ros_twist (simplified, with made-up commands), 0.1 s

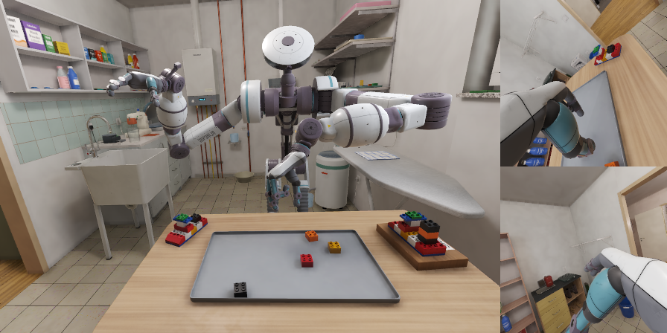R 567 -548 495, 82 20 -54, 45 -80 39, 119, tips 21 -14 152, 30 130 154, 6 130 155. L 667 -31 130, 31 14 -94, -46 89 -2, 36, tips 21 -19 153, 21 -96 155, 9 -54 93. Camera 1380 -53 482, -95 -12 -29, -11 99 -5

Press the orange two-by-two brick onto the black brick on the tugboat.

right_twist: {linear: {x: 0.000, y: 0.000, z: 0.000}, angular: {x: 0.00, y: 0.00, z: 0.00}}
right_gripper: {position: 0.119}
right_thumb: {thumb_x: 0.000, thumb_y: 0.000, thumb_z: 0.000}
right_index: {index_x: 0.000, index_y: 0.000, index_z: 0.000}
right_middle: {middle_x: 0.000, middle_y: 0.000, middle_z: 0.000}
left_twist: {linear: {x: 0.016, y: 0.186, z: -0.060}, angular: {x: 0.01, y: -0.20, z: -0.39}}
left_gripper: {position: 0.036}
left_thumb: {thumb_x: 0.000, thumb_y: 0.000, thumb_z: 0.000}
left_index: {index_x: 0.000, index_y: 0.000, index_z: 0.000}
left_middle: {middle_x: 0.000, middle_y: 0.000, middle_z: 0.000}
